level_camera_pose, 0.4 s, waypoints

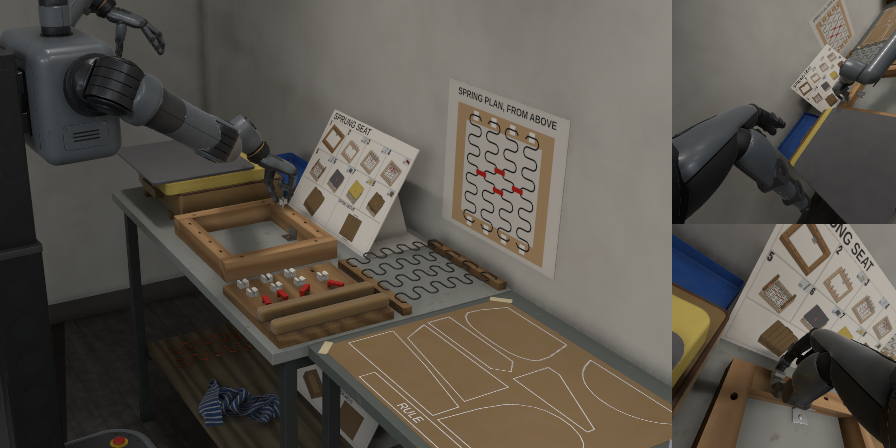R -135 903 2397, 3 100 -2, 97 -2 22, 6, tips 17 31 123, 25 62 125, 6 45 63, -14 43 56. L -539 568 2629, 17 98 3, -98 18 -7, 96, tips 17 13 122, 29 -106 123, 6 -107 125, -18 -107 121. Base. Camera 960, 0 38 93, 100 -1 0
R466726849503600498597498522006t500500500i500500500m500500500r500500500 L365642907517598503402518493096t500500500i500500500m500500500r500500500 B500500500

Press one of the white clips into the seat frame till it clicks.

R466727849503600498598497518000t506526490i498473487
